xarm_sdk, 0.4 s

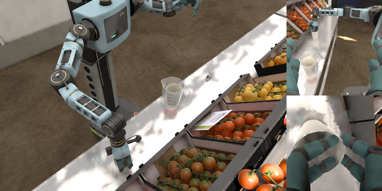R 557 -546 97, 23 -15 -96, 81 -52 27, 1, tips 19 -1 128, 19 16 132, -19 16 131, -19 -5 125. L 412 212 431, -11 -98 -18, -99 10 5, 112, tips 19 66 131, 19 -66 131, -19 -66 131, -19 66 131. Camera 809 -788 907, -37 56 -75, 84 55 0
right.set_servo_cartesian([556.9, -546.4, 97.3, 164.3, 0.0, 57.2])
right.set_gripper_position(10)
right.move_thumb(19.0, -1.1, 127.5)
right.move_index(18.6, 16.4, 132.1)
right.move_middle(-18.6, 15.9, 131.1)
right.move_ring(-18.6, -5.4, 125.0)
left.set_servo_cartesian([411.7, 212.2, 430.9, 165.1, -79.4, -81.3])
left.set_gripper_position(850)
left.move_thumb(18.6, 66.1, 131.0)
left.move_index(18.6, -66.1, 131.0)
left.move_middle(-18.6, -66.1, 131.0)
left.move_ring(-18.6, 66.1, 131.0)

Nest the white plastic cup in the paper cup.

right.set_servo_cartesian([557.3, -539.8, 128.5, 164.4, 0.0, 57.7])
right.set_gripper_position(0)
right.move_thumb(19.0, 5.3, 124.1)
right.move_index(18.6, 9.5, 130.0)
right.move_middle(-18.6, 15.1, 130.9)
right.move_ring(-18.6, -1.8, 123.1)
left.set_servo_cartesian([411.7, 212.4, 430.8, 165.1, -79.4, -81.3])
